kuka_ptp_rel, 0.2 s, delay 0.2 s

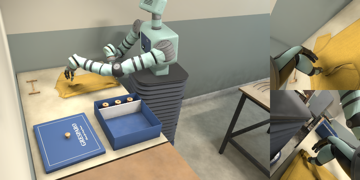R joints 26 28 -34 128 94 -99 0, 299 -22 64, -1 14 -99, -11 98 14, 25, tips 12 21 104, 18 59 105, 3 59 105. L joints 74 11 -46 47 86 -67 -6, 618 -59 67, 0 0 -100, -48 88 0, 26, tips 12 -20 104, 18 -58 105, 3 -59 105. Torso joints 239. Base. Camera 700 1380 923, -31 -78 -55, -94 32 8

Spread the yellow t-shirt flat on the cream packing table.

R: PTP_REL {A1 0.65, A2 0.41, A3 0.07, A4 0.56, A5 0.60, A6 -0.12, A7 0.96}
R: GRIP(25.2)
L: PTP_REL {A1 0.43, A2 0.22, A3 0.11, A4 0.49, A5 0.25, A6 -0.69, A7 0.74}
L: GRIP(26.1)
